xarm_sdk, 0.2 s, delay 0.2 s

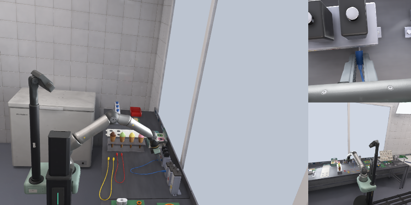R 189 -705 55, 0 -38 -93, -100 0 0, 12. Base. Camera -1538 -220 1188, 92 -20 -35, -16 -98 13
arm.set_servo_cartesian([189.3, -705.0, 54.7, -179.9, -22.2, -90.0])
arm.set_gripper_position(91)
base.move(0.0, 0.0, 0.0)

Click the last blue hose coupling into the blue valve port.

arm.set_servo_cartesian([188.8, -723.2, 54.1, -179.9, -22.6, -90.1])
arm.set_gripper_position(3)
base.move(-0.2, 0.0, 0.0)
